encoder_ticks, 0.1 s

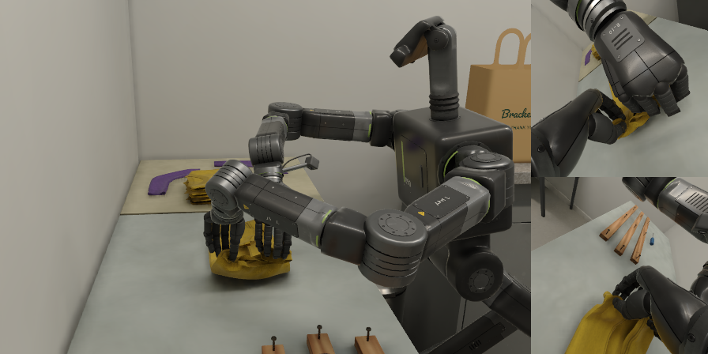R joints 103 12 -92 89 105 -53 -18, 448 127 83, 0 1 -100, -3 100 1, 0, tips 16 44 122, 22 58 126, 4 56 125, -13 51 122, -27 53 109. L joints 90 40 -73 82 109 -74 -48, 550 137 84, 0 -2 -100, -7 100 -2, 1, tips 15 -42 122, 20 -57 125, 4 -58 125, -13 -53 122, -28 -54 109. Torso joints 189. Base. Camera 607 1147 587, -12 -94 -31, -99 12 1
3216,2184,1004,3066,3238,1448,1842,0,16,44,122,22,58,126,4,56,125,-13,51,122,-27,53,109,3074,2506,1221,2980,3292,1205,1508,1,15,-42,122,20,-57,125,4,-58,125,-13,-53,122,-28,-54,109,189,0,0,2048

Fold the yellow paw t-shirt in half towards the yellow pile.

3232,2219,1026,3087,3261,1419,1834,0,17,60,115,20,44,120,4,50,122,-13,52,122,-27,53,109,3100,2477,1226,2972,3291,1193,1542,0,17,-59,115,21,-46,121,4,-52,122,-13,-52,121,-27,-55,109,190,0,0,2048
